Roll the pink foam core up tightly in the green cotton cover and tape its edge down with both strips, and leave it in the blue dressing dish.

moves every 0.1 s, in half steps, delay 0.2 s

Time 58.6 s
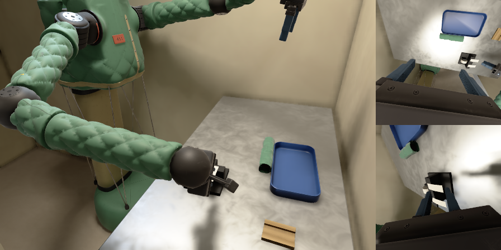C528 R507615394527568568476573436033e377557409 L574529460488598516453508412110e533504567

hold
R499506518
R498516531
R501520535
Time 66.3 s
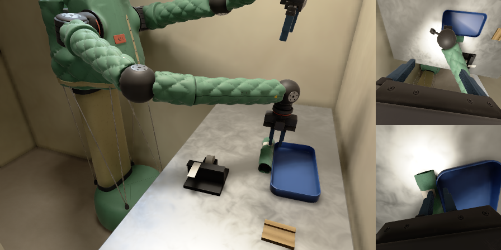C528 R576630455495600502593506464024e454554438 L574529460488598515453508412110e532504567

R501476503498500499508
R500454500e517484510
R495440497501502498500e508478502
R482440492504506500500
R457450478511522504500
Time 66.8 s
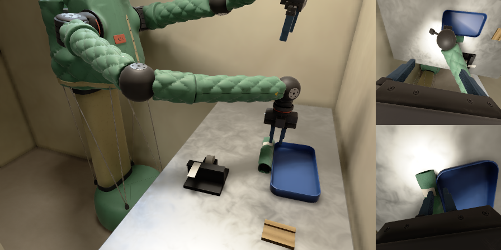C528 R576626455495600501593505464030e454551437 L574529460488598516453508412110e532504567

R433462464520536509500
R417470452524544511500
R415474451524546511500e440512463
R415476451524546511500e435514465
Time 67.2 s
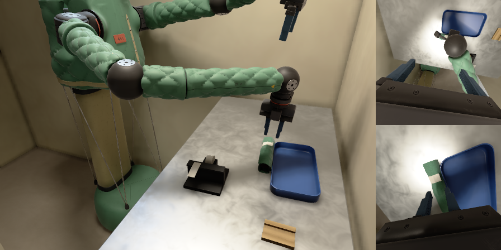C528 R568615450493599511586511451032e445549430 L574529460488598515453508412110e533504567

R415476451526544511500e429516466
R413480450526546511500e428518468
R416482449525546512500e425518473
R416488449524544511500e426518476
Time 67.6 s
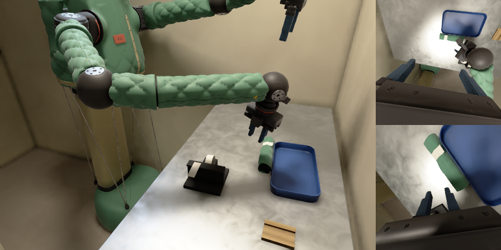C528 R550611439493595531564528429032e426550420 L574529460488598516453508412110e533504567

R415490447525544510500e421518477
R416494449523540509500e428516481
R414498446522540510500e424512484
R415502447522538510500
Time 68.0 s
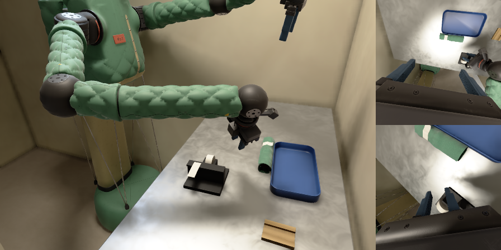C528 R532608427499587549536546418032e405552412 L574529460488598515453508412110e533504567

R419506449520536509500
R418510446520536509500
R420512447520536509500
R420512447520536509500e437504498
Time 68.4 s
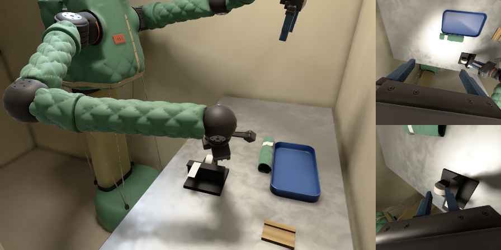C528 R514610415509579561508560421032e384553408 L574529460488598515453508412110e533504567

R423512449518536508500
R435510456515530506500
R452506470511522504500
R474502485
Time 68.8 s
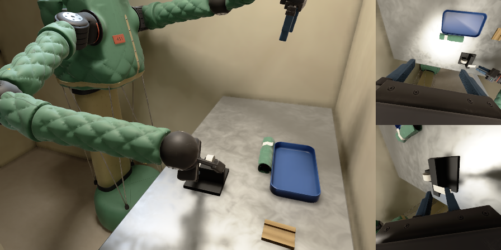C528 R497613403522570568483571432032e365552407 L574529460488598515453508412110e533504567

R493496496502502501500
R501496503
R500496504500500500500
R499498506
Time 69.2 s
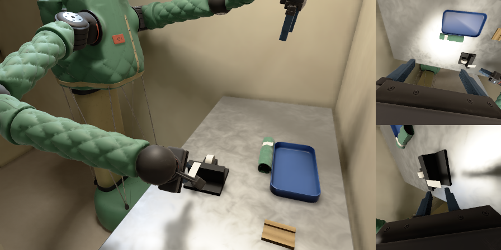C528 R490614399527567569475574438032e359552408 L574529460488598515453508412110e533504567

R503508515
R507520527
R510524531
R511520529
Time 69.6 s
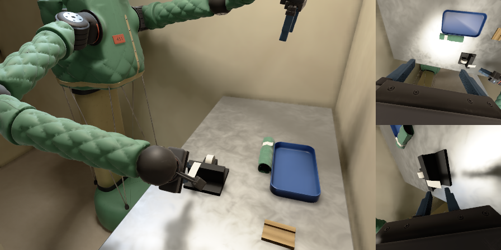C528 R491615400527567569475574438032e359552408 L574529460488598516453508412110e533504567

R510518527
R506514522
R503508515
hold
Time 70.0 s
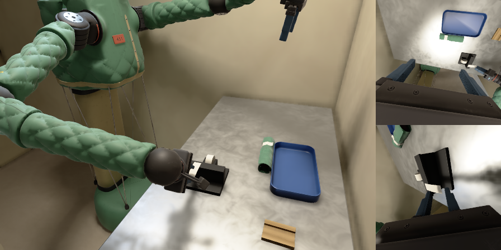C528 R493621405527567569475574438032e360555408 L574529460488598515453508412110e533504567

hold
R499496502
R499496502500500500468
hold
R498496503
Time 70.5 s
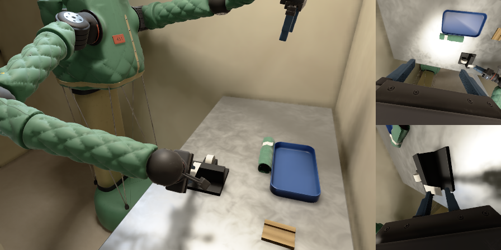C528 R494622407527567569475574438032e360555408 L574529460488598515453508412110e533504567

hold
R500494504
R502480508e522498499
R502466513
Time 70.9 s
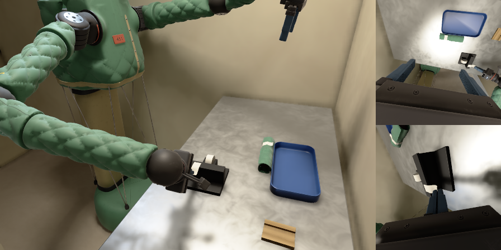C528 R494622407527567569475574438001e360555408 L574529460488598516453508412110e533504567

R503458515
R503458515
R504452514
R504446514
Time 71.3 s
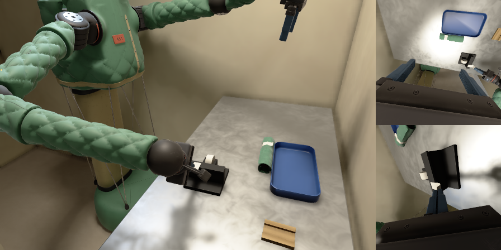C528 R495616409527567569475574438001e360553408 L574529460488598515453508412110e533504567

R507446516498498499500
R515452518493492496500
R527468525480482491500
R538484531465470484500
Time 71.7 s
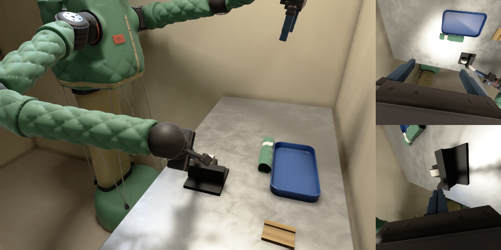C528 R496606412527568569476574437001e359550407 L574529460488598516453508412110e533504567

R545494535457464482500e564498498
R549498535455462481500
R552498537454460480500
R552500534454462480500
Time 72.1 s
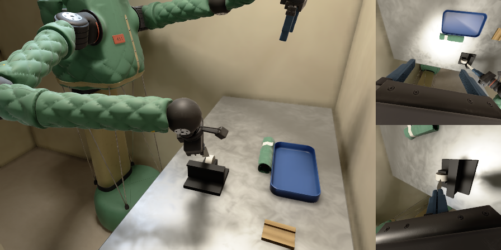C528 R504604418521581555500556417001e366549407 L574529460488598516453508412110e533504567

R552502534455462481500
R553502535456462480500
R553506535456462480500
R552506534455462481500e559502506
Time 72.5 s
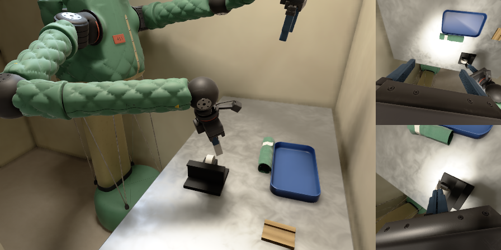C528 R516604425521593532532524408001e376548407 L574529460488598516453508412110e533504567

R552506537454460480500
R552508537454462480500
R554510538454462480500
R554510538456462479500
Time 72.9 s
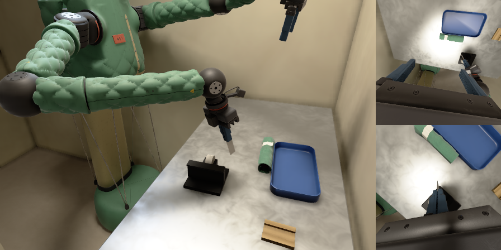C528 R528607432529595507559488420001e385548408 L574529460488598516453508412110e533504567

R552514537456460479500
R551516536456462479500
R547526531462468482500
R542538527469474486500e540526514
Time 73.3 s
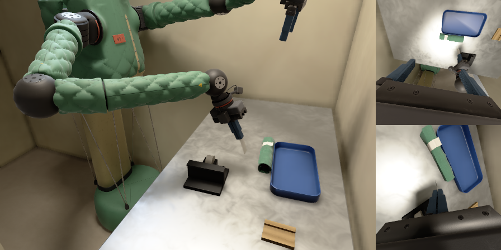C528 R540610439544589487574456449001e394550409 L574529460488598516453508412110e533504567

R530548515482484492500e536526514
R518544506
R506528501
hold
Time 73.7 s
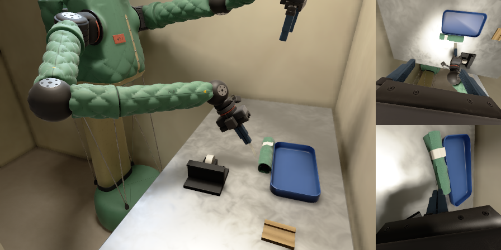C528 R548619443553582479576443470001e400554411 L574529460488598515453508412110e533504567

hold
hold
hold
hold
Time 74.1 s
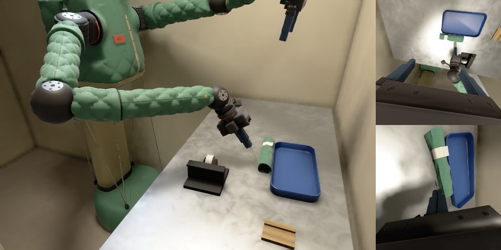C528 R548622443554582479576443470001e401556412 L574529460488598516453508412110e533504567

R501498503
R501496503
hold
hold
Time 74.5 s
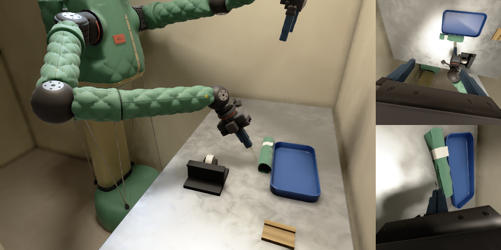C528 R548622443554582479576443470001e401556412 L574529460488598515453508412110e533504567

hold
R513504498
R527510493499502502500
R532508493502502508500
R528500491505500515500
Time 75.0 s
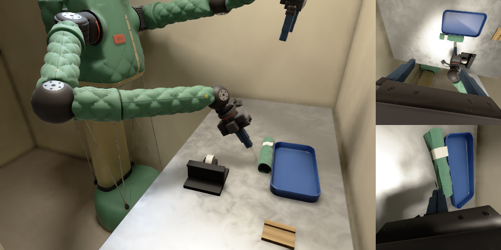C528 R549622443554582479576443470001e402556412 L574529460488598515453508412110e533504567

R527494490508500523500
R527490490511502529500
R527492493513500530500
R528496491513500533500
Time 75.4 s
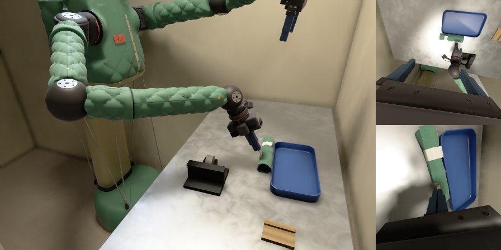C528 R556624440544588482581452467001e411555415 L574529460488598516453508412110e533504567

R526504492513500533500e586494538
R524504495513500533500
R516510496512500532500
R510514499512500532500
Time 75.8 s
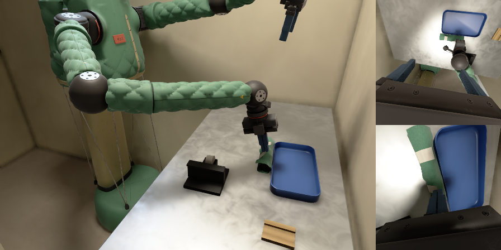C528 R562624438522597492590476463001e426552420 L574529460488598515453508412110e533504567

R502514501510500527500
R498512503506500517500
R496510502503500511500
R496508502
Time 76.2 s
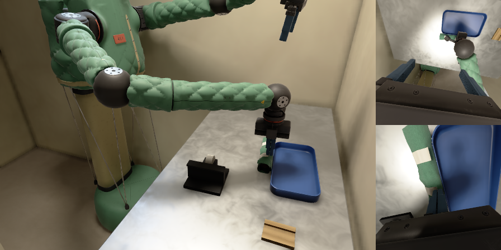C528 R565627437500600501593500463001e439552427 L574529460488598515453508412110e533504567

R498504503
hold
hold
hold
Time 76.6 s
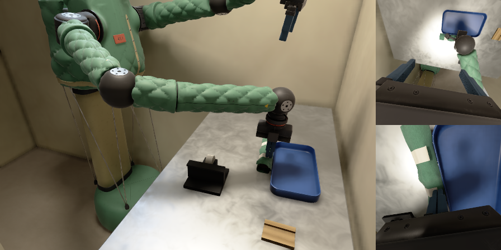C528 R565629437495600502593506463001e441553429 L574529460488598515453508412110e533504567

R510500499498500499523
R519500495
R515500497
R504500500
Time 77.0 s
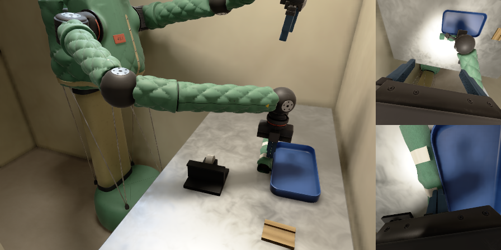C528 R566629436495600502593505463009e442553429 L574529460488598516453508412110e533504567

hold
hold
hold
hold
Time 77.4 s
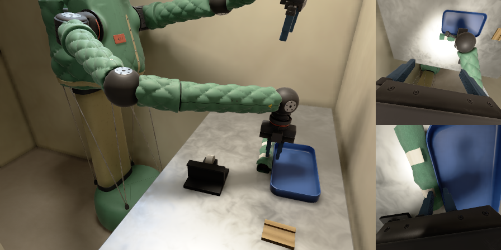C528 R567630436495600502593505463024e444553431 L574529460488598515453508412110e533504567

R501476503501500498506
R502456504501504498500
R504456509498524499500e519488511
R502474520497548498500e523496513
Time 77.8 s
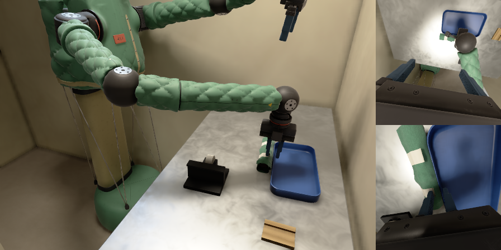C528 R568627436495600502593505462029e444553430 L574529460488598516453508412110e533504567

R504488530497564498500e521510516
R504496533497574498500e520516518
R506500534497578498500e523518520
R505500531498576496500e520520518
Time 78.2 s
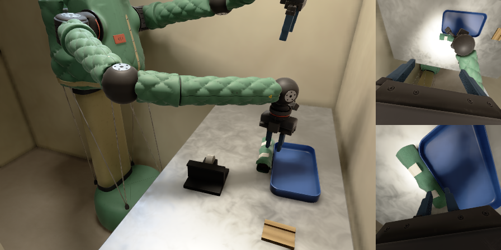C528 R569623440497600502573503431030e444550430 L574529460488598515453508412110e533504567

R503500527498564496500e516518516
R501500522497548498500
R500498512498526499500
R499496506500510500500
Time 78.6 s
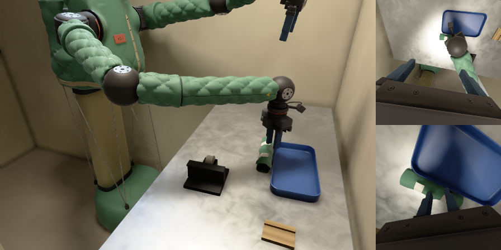C528 R570624445500600500530500405030e444552430 L574529460488598516453508412110e533504567

R498496503
hold
R498500503
R498512503
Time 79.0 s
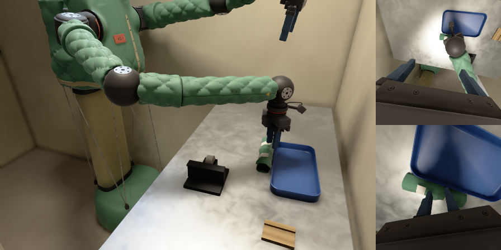C528 R570624446500600500522500403030e444553431 L574529460488598515453508412110e533504567

R495524504500498500500
R495528504
R495522504
R489512507
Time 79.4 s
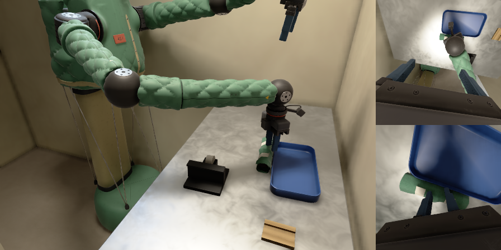C528 R570628446500600500523500403030e444554431 L574529460488598515453508412110e533504567

R478504510
R464504514
R455504518
R451504520e479506488
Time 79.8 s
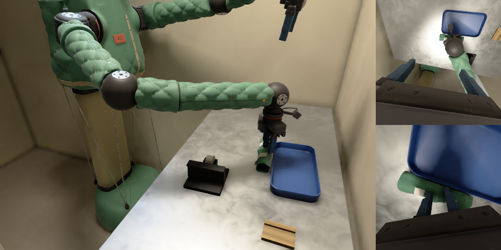C528 R566629448500600500523500403030e442556430 L574529460488598515453508412110e533504567

R450502522
R452502523
R450500522
R450502522
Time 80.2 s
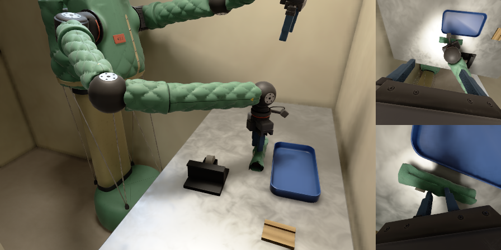C528 R557629451500600500523500403030e434556425 L574529460488598516453508412110e532504567

R453498521
R468486516
R490472506
R521472496e531492514
